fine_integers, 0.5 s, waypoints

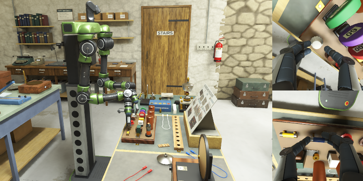R 363 -226 77, 0 0 -100, -20 98 0, 35, tips 0 -27 145, 12 18 144, -12 32 147. L 371 15 88, -2 -2 -100, 65 -76 0, 34, tips 0 26 145, 12 -25 147, -12 -25 147. Base. Camera 629 -1693 801, -13 95 -29, 99 13 -1
36292,-22554,7701,-3101,31249,2,3470,0,-2682,14484,1152,1812,14439,-1152,3183,14695,37086,1469,8800,29362,10738,-494,3447,0,2641,14542,1152,-2549,14683,-1151,-2482,14659,0,0,0

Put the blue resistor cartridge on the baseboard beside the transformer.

36343,-22637,6229,-3089,31268,395,1978,0,-1659,14195,1151,1779,14428,-1152,1490,14297,37077,1427,8804,29366,10740,-489,3377,0,2579,14558,1152,-2537,14689,-1152,-2516,14667,69,-72,-1
